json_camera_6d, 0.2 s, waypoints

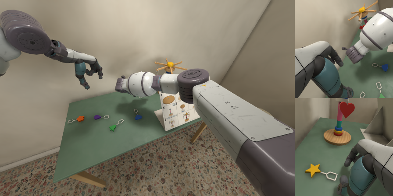R -61 -20 880, -1 42 91, 100 -8 5, 16, tips 24 32 134, 26 84 135, 9 54 93. L -272 -88 499, 0 72 69, -35 65 -68, 48, tips 21 -11 153, 21 -104 155, 9 -55 93. Base. Head -2 43. Camera 644, 0 -73 -69
{"right": {"position": [-0.061, -0.020, 0.880], "rotation": [-0.095, -0.906, 0.413, 0.995, -0.082, 0.050], "gripper": 0.016, "thumb": [0.024, 0.032, 0.134], "index": [0.026, 0.084, 0.135], "middle": [0.009, 0.054, 0.093]}, "left": {"position": [-0.272, -0.088, 0.499], "rotation": [0.936, 0.245, -0.254, -0.353, 0.647, -0.676], "gripper": 0.048, "thumb": [0.021, -0.011, 0.153], "index": [0.021, -0.104, 0.155], "middle": [0.009, -0.055, 0.093]}, "base": [0.000, 0.000, 0.000], "head": [-0.042, 0.756]}

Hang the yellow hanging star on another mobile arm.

{"right": {"position": [-0.062, -0.019, 0.890], "rotation": [-0.095, -0.906, 0.413, 0.995, -0.082, 0.050], "gripper": 0.016, "thumb": [0.024, 0.032, 0.134], "index": [0.025, 0.084, 0.135], "middle": [0.009, 0.054, 0.092]}, "left": {"position": [-0.272, -0.088, 0.499], "rotation": [0.936, 0.245, -0.254, -0.353, 0.647, -0.676], "gripper": 0.048, "thumb": [0.021, -0.011, 0.153], "index": [0.022, -0.104, 0.155], "middle": [0.009, -0.054, 0.092]}, "base": [0.000, 0.000, 0.000], "head": [-0.041, 0.756]}
